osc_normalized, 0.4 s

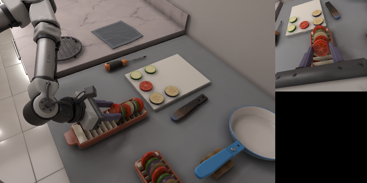R 538 -401 68, 77 -30 -56, -37 -93 0, 45. Base. Camera 258 -687 593, 55 38 -74, 60 -80 3

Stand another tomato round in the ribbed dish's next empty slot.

[-0.061, 0.025, -0.124, 0.000, 0.000, 0.000, -0.01, 0.000, 0.000, 0.000]
